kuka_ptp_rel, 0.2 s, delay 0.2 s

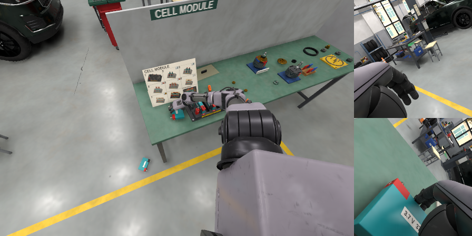R joints -20 53 64 105 -24 -85, 287 -662 826, 11 -28 -95, 93 36 0, 86, tips 15 -2 125, 25 99 125, 5 98 125, -12 42 56, -28 39 51. L joints -57 8 135 -1 -23 17, 228 276 985, 30 -14 -94, -95 -10 -29, 42, tips 15 -18 124, 23 -75 125, 5 -75 125, -13 -76 122, -34 -76 109. Torso joints 617. Base. Camera 173 -66 1715, 10 -51 -86, -98 -19 0

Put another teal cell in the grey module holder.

R: PTP_REL {A1 -2.67, A2 1.83, A3 3.05, A4 -0.71, A5 1.79, A6 3.41}
R: GRIP(70.8)
L: PTP_REL {A1 -0.01, A2 0.18, A3 -0.03, A4 -0.21, A5 0.05, A6 0.34}
L: GRIP(42.0)
